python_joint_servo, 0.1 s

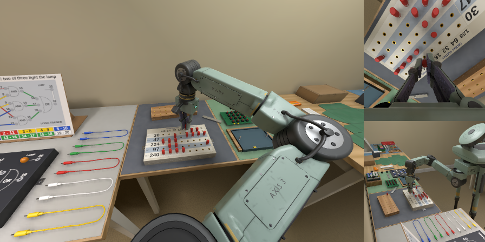R joints 70 107 -74 108 -69 99 -92, 660 -93 79, 0 0 -100, 71 70 0, 9. Torso joints 522. Base. Head -8 40. Camera 240 -12 461, 76 -11 -64, -14 -99 0
arm.servo_j([1.214, 1.870, -1.295, 1.884, -1.197, 1.729, -1.605])
arm.gripper.move(0.009)
torso.move(0.522)
base.move(0.000, 0.000, 0.000)
head.move(-0.142, 0.694)

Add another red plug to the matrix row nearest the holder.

arm.servo_j([1.214, 1.864, -1.302, 1.890, -1.203, 1.723, -1.604])
arm.gripper.move(0.000)
